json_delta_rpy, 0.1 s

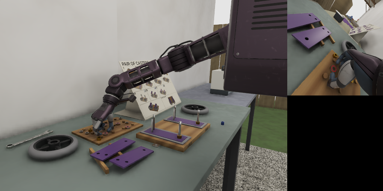R 546 -37 10, 0 0 -100, -3 100 0, 18, tips 14 18 91, 14 61 91, 5 37 62, -8 34 56, -18 33 50. Base. Camera 28 445 307, 57 -80 -21, -81 -58 1

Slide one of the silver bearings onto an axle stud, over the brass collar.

{}
